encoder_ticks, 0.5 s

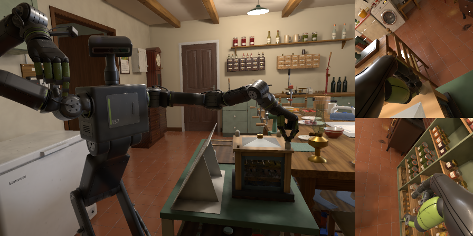R joints 10 117 25 110 112 -79 29, 375 -358 487, 0 0 -100, 100 0 0, 22, tips 15 21 124, 15 72 125, 6 43 74, -10 40 66, -21 39 60. L joints 82 39 -66 63 46 -78 53, 679 364 258, 5 -1 -100, -85 -53 -4, 0, tips 15 -43 123, 24 -51 125, 6 -50 124, -10 -40 65, -21 -39 59. Torso joints 435. Base. Camera 1014 -582 514, -70 70 -17, 71 70 -4
2167,3381,2335,3294,3320,1154,2382,22,15,21,124,15,72,125,6,43,74,-10,40,66,-21,39,60,2981,2493,1296,2760,2568,1164,2650,0,15,-43,123,24,-51,125,6,-50,124,-10,-40,65,-21,-39,59,435,0,0,2048

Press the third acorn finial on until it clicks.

2159,3387,2337,3291,3322,1159,2382,22,15,21,124,15,72,125,6,43,75,-10,40,66,-21,39,60,2959,2492,1295,2756,2561,1184,2656,0,17,-58,117,21,-43,122,5,-43,121,-10,-41,60,-20,-40,55,435,0,0,2048
